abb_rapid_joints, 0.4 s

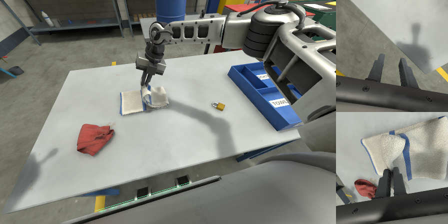R joints 93 20 -103 71 -66 61 -133, 534 -13 115, 1 41 -91, -3 -91 -41, 8. L joints 58 96 -58 120 80 -83 -37, 351 454 149, 18 17 -97, -86 -45 -24, 31. Torso joints 409. Base. Head -14 54. Camera 111 -18 453, 57 -14 -81, -24 -97 0
T_ROB_R: MoveAbsJ [93.4,19.8,-103.4,71.3,-66.1,61.1,-133.4], vmax, fine, tool0;
T_ROB_R: g_MoveTo 7.7;
T_ROB_L: MoveAbsJ [58.0,96.2,-58.5,119.7,79.6,-82.7,-36.7], vmax, fine, tool0;
T_ROB_L: g_MoveTo 30.6;
Set_torso [409.3];
Set_base [0.0,0.0,0.0];
Set_head [-14.1,54.0];

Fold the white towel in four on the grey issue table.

T_ROB_R: MoveAbsJ [86.1,9.3,-104.1,61.4,-68.7,55.8,-133.4], vmax, fine, tool0;
T_ROB_R: g_MoveTo 4.1;
